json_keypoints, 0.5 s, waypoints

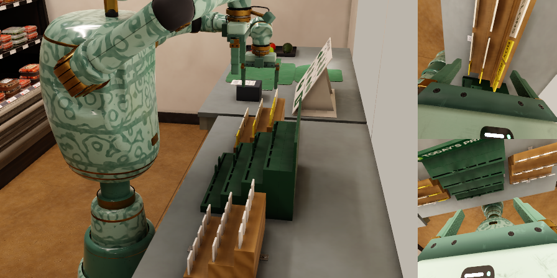R 411 -20 423, 0 0 -100, 0 -100 0, 110. L 423 445 224, -1 1 -100, 100 -1 -1, 110. Base. Camera 610 -1361 778, -19 90 -39, 98 20 -1
{"right": {"points": [411.1, -20.0, 543.2, 411.1, 45.0, 423.2, 411.1, -85.0, 423.2]}, "left": {"points": [423.2, 443.5, 344.4, 487.6, 444.2, 224.1, 357.6, 445.6, 224.8]}, "base": [0.0, 0.0, 0.000]}

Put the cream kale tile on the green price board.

{"right": {"points": [409.8, -29.3, 534.4, 414.1, 27.5, 414.4, 405.2, -86.2, 414.5]}, "left": {"points": [421.1, 444.3, 332.6, 466.3, 444.4, 212.7, 376.3, 446.2, 212.5]}}
